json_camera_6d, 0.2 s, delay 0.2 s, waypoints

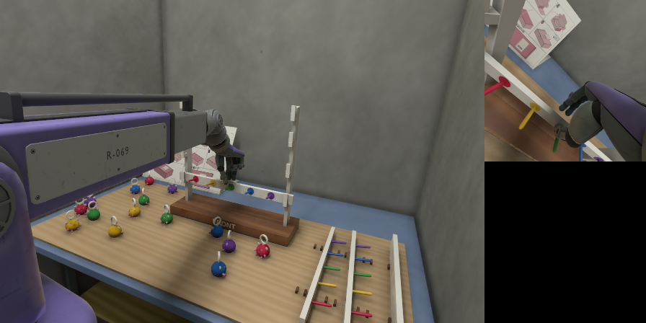R -45 56 975, 8 96 26, 43 -26 86, 24, tips 15 28 121, 23 67 123, 6 67 122, -9 31 78, -18 32 69. Base. Camera 515, 4 -95 -30
{"arm": {"position": [-0.045, 0.056, 0.975], "rotation": [-0.900, -0.046, 0.433, 0.429, -0.265, 0.864], "gripper": 0.024, "thumb": [0.015, 0.028, 0.121], "index": [0.023, 0.067, 0.123], "middle": [0.006, 0.067, 0.122], "ring": [-0.009, 0.031, 0.078], "little": [-0.018, 0.032, 0.069]}, "base": [0.000, 0.000, 0.000]}

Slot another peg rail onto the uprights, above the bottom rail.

{"arm": {"position": [-0.014, 0.053, 0.922], "rotation": [-0.975, 0.013, 0.224, 0.210, -0.289, 0.934], "gripper": 0.024, "thumb": [0.015, 0.028, 0.121], "index": [0.024, 0.068, 0.123], "middle": [0.006, 0.068, 0.122], "ring": [-0.009, 0.031, 0.078], "little": [-0.018, 0.032, 0.070]}, "base": [0.000, 0.000, 0.000]}
